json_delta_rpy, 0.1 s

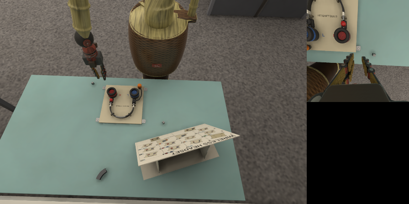R 276 -340 101, 1 0 -100, 9 -100 0, 27. Base. Camera 859 -20 887, -47 1 -88, -3 100 2

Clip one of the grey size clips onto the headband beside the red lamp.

{"arm": {"position": {"x": -1.7, "y": -17.8, "z": -3.5}, "rotation": {"roll": 0.1, "pitch": 0.0, "yaw": -3.7}}}
